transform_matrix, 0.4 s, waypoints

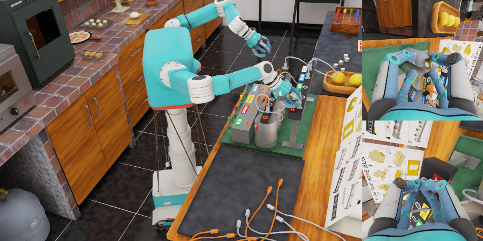R 537 -480 225, 65 -21 -73, -34 77 -54, 2, tips 0 -9 121, 2 0 117, 0 6 118, -17 0 124. L 519 11 238, 69 -15 -71, 68 47 56, 36, tips 0 25 123, 25 0 123, 0 -25 123, -25 0 123. Base. Camera 98 -1744 1138, -4 81 -59, 99 -4 -11
right matrix: -0.675 -0.345 0.652 0.537 -0.600 0.771 -0.213 -0.480 -0.430 -0.535 -0.727 0.225; gripper: 0.002; thumb: 0.000 -0.009 0.121; index: 0.002 0.000 0.117; middle: 0.000 0.006 0.118; ring: -0.017 0.000 0.124
left matrix: -0.247 0.681 0.689 0.519 0.871 0.467 -0.150 0.011 -0.424 0.564 -0.709 0.238; gripper: 0.036; thumb: 0.000 0.025 0.123; index: 0.025 0.000 0.123; middle: 0.000 -0.025 0.123; ring: -0.025 0.000 0.123
base: 0.000 0.000 0.000

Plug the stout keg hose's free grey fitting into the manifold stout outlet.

right matrix: -0.685 -0.355 0.637 0.539 -0.598 0.773 -0.212 -0.482 -0.417 -0.525 -0.742 0.203; gripper: 0.000; thumb: 0.000 0.021 0.093; index: -0.028 0.000 0.082; middle: 0.000 -0.029 0.081; ring: 0.029 0.000 0.075
left matrix: -0.248 0.682 0.688 0.521 0.872 0.467 -0.149 0.010 -0.422 0.563 -0.710 0.238; thumb: 0.000 0.024 0.123
